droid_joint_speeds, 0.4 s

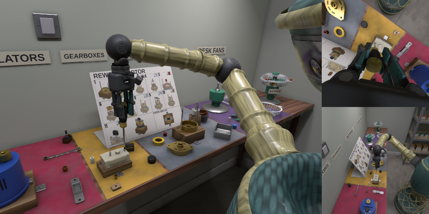R joints 130 54 76 109 -61 -101 -112, 622 -255 241, -3 0 -100, 22 98 -1, 31. Torso joints 554. Camera 175 270 518, 45 -82 -35, -87 -49 2

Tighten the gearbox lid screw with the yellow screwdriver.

[0.17, -0.03, -0.22, -0.01, 0.08, 0.15, 1.87, 0.80, 0.000]
